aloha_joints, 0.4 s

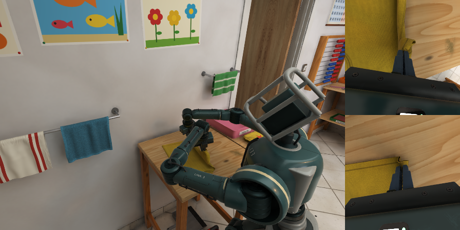R joints 87 26 -88 63 72 -95 59, 603 -240 46, 7 -28 -96, -39 -89 23, 4. L joints 81 9 -76 96 77 -80 43, 423 -115 99, 12 -39 -91, -69 -69 21, 2. Torso joints 343. Base. Camera -16 735 762, 56 -71 -43, -78 -62 1
[1.412, 0.154, -1.332, 1.682, 1.344, -1.389, 0.749, 0.02, 1.510, 0.453, -1.534, 1.101, 1.251, -1.666, 1.033, 0.04, 0.343, 0.000, 0.000, 0.000]

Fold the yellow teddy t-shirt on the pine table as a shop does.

[1.290, 0.339, -1.269, 1.701, 1.435, -1.255, 0.579, 0.00, 1.518, 0.297, -1.589, 0.907, 1.218, -1.737, 0.974, 0.06, 0.343, 0.000, 0.000, 0.000]
